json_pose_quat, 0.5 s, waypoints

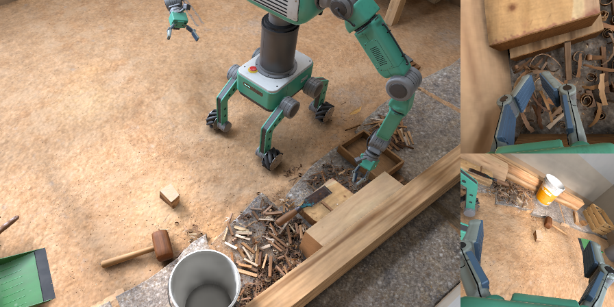R 274 -325 525, 48 82 -31, 86 -38 33, 116. L 76 576 97, 49 2 -87, -8 -99 -7, 11. Base. Camera 1217 881 1613, -44 -43 -78, -69 72 -1
{"right": {"position": [0.274, -0.325, 0.525], "rotation": [0.198, -0.619, -0.521, -0.553], "gripper": 0.116}, "left": {"position": [0.076, 0.576, 0.097], "rotation": [0.025, -0.966, 0.047, -0.254], "gripper": 0.011}, "base": [0.000, 0.000, 0.000]}

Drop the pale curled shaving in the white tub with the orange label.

{"right": {"rotation": [0.198, -0.620, -0.521, -0.552]}, "left": {"position": [0.091, 0.577, 0.093], "rotation": [0.067, -0.991, 0.096, -0.064]}}
